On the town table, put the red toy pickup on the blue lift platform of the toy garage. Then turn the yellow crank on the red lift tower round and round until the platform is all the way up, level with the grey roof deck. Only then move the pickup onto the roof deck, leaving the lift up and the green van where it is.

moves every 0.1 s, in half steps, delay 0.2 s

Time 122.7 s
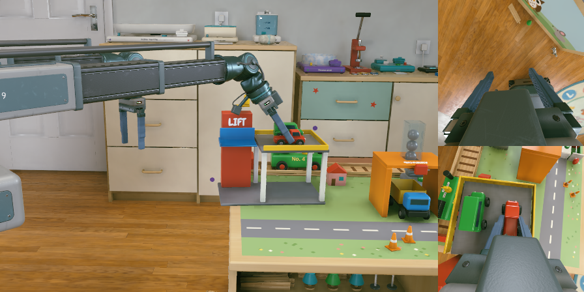C515 R551580575556582503505500400043e498528554 L435591596500600500567500426080e416528580

hold
hold
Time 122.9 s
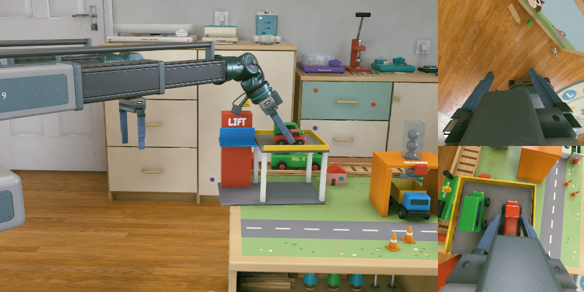C515 R551580575556583503505500400046e498528554 L435591596500600500567500426080e416528580

R498492499 L500494500
R498484499e500488500 L500484500e502488501
R498470499e502474501 L498470499e500474500
R498454499e499462502 L498456499e500462500
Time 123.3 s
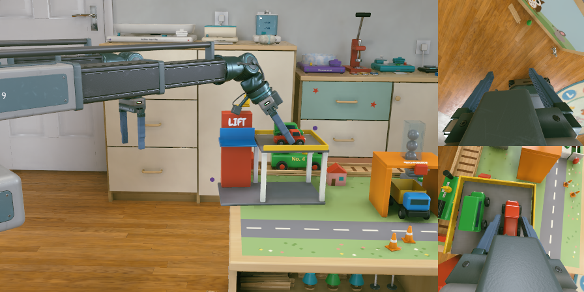C515 R551580575557582503505500400046e498527554 L435591596500600500567500426080e416527580

R498442499e497454500 L498444499e500454500
R500436500e494454500 L500438500e502454501
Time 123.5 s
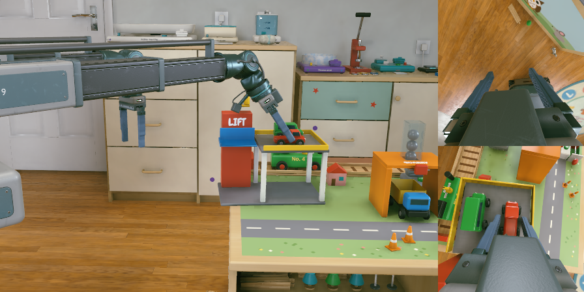C515 R551578575556583503505500400046e498526554 L435589596500600500567500426080e416526580

R500438500e496454502 L498438499e500454500
R500442500e499454502 L498438499e500454500
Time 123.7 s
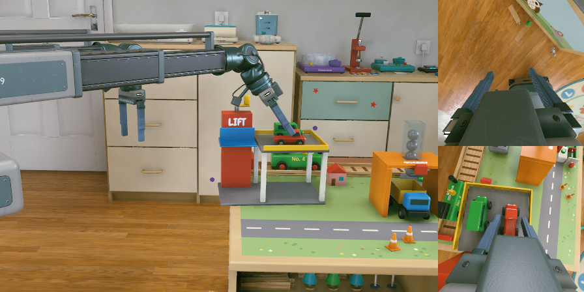C515 R551571575557582503505500400046e497518554 L435582596500600500567500426080e416518580

R498442499e500454500 L498438499e500454500
R498442499e497454500 L500438500e502454501
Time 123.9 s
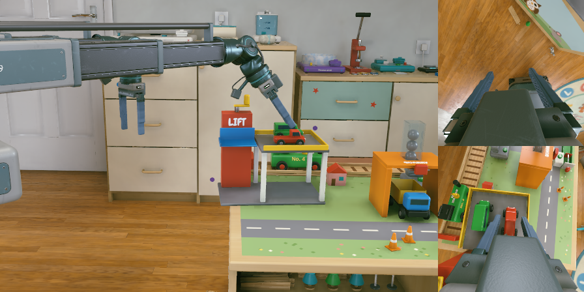C515 R551566575558582503505500400046e497513554 L435577596500600500567500426080e416513580

R498442499e500454500 L500438500e502454501
R500442500e500454500 L498438499e500454500
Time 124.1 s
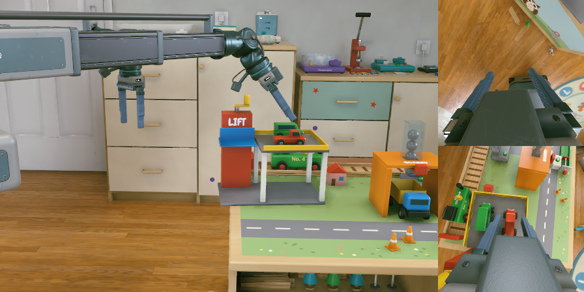C515 R551561575558582503505500400046e497508554 L435572596500600500567500426080e416508580

R498448499e504454501 L498444499e500454500
R498462499e507460501 L498456499e500460500
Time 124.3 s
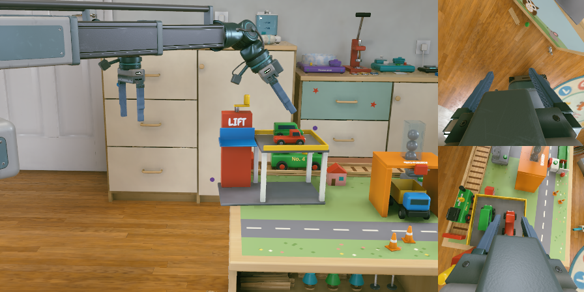C515 R551556575558582503505500400046e497503554 L435567596500600500567500426080e416503580

R498478499
hold
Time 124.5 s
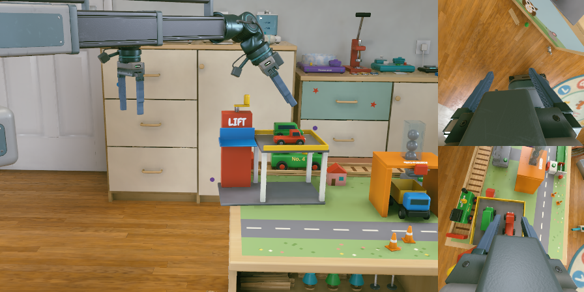C515 R551551575557582503505500400046e498499554 L435562596500600500567500426080e416499580

hold
hold
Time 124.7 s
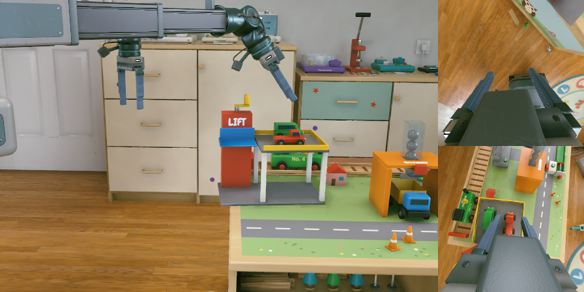C515 R551550575556582503505500400046e498498554 L435561596500600500567500426080e416498580

hold
hold
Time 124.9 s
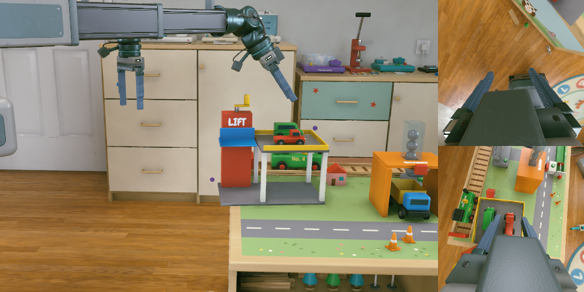C515 R551550575557582503505500400046e498498554 L435561596500600500567500426080e416498580

hold
hold
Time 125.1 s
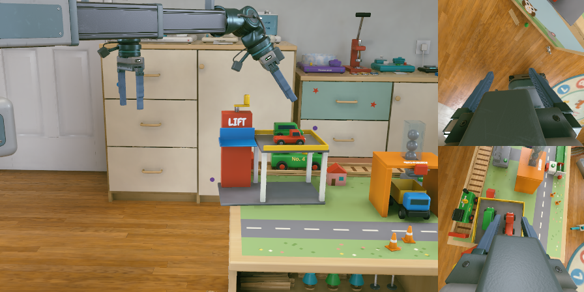C515 R551550575557582503505500400046e498498554 L435561596500600500567500426080e416498580

hold
hold
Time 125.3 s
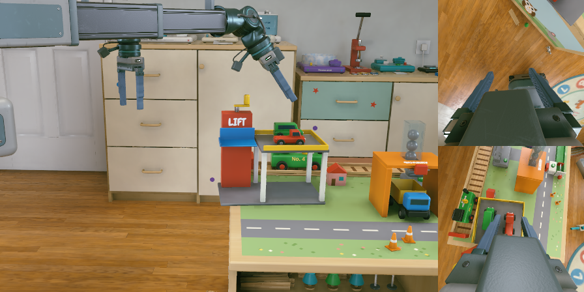C515 R551550575557582503505500400046e498498554 L435561596500600500567500426080e416498580

hold
hold
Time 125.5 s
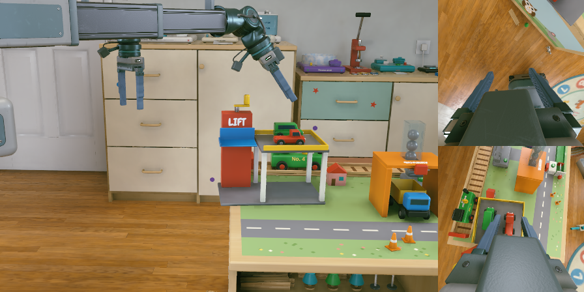C515 R551550575557582503505500400046e498498554 L435561596500600500567500426080e416498580

done
